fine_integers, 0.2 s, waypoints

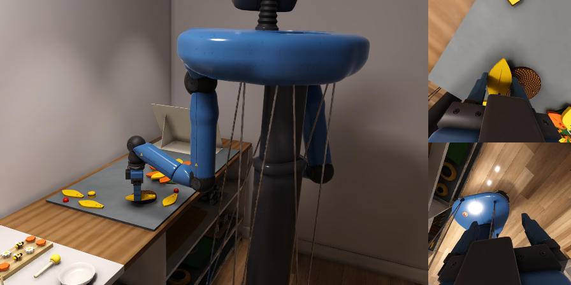R 240 -215 768, 0 0 -100, 0 -100 0, 94. L 309 398 810, -1 1 -100, 98 -21 -1, 51. Base. Camera -1100 683 1527, 87 -39 -32, -40 -92 4
23981,-21498,76847,31408,17,16,9400,30888,39822,80986,-24303,-19687,-29,5107,0,0,0

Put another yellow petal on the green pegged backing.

23999,-21488,76846,31412,17,17,9400,34527,35222,81280,-21184,-23181,-46,4106,-11,9,1
